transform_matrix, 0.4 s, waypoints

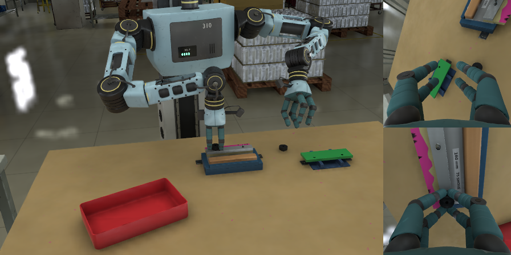R 408 -53 841, 0 0 -100, 94 -35 0, 0, tips 19 -8 130, 19 8 131, -19 6 130, -19 -8 131. L 464 212 897, 55 -30 -78, -83 -24 -50, 33, tips 19 24 131, 19 -24 131, -19 -24 131, -19 24 131. Base. Camera 1438 -458 1412, -87 28 -42, 32 94 -5
right matrix: 0.350 0.937 -0.005 0.408 0.937 -0.350 -0.002 -0.053 -0.003 -0.004 -1.000 0.841; gripper: 0.000; thumb: 0.019 -0.008 0.130; index: 0.019 0.008 0.131; middle: -0.019 0.006 0.130; ring: -0.019 -0.008 0.131
left matrix: 0.035 -0.833 0.552 0.464 -0.926 -0.235 -0.296 0.212 0.376 -0.500 -0.780 0.897; gripper: 0.033; thumb: 0.019 0.024 0.131; index: 0.019 -0.024 0.131; middle: -0.019 -0.024 0.131; ring: -0.019 0.024 0.131
base: 0.000 0.000 0.000

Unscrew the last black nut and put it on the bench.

right matrix: -0.602 0.798 -0.008 0.408 0.798 0.602 0.000 -0.053 0.005 -0.006 -1.000 0.841; thumb: 0.019 -0.002 0.127; index: 0.019 -0.004 0.125; middle: -0.019 -0.005 0.125; ring: -0.019 0.004 0.125
left matrix: 0.036 -0.833 0.552 0.464 -0.926 -0.236 -0.296 0.212 0.377 -0.500 -0.780 0.897; gripper: 0.032; middle: -0.019 -0.025 0.131
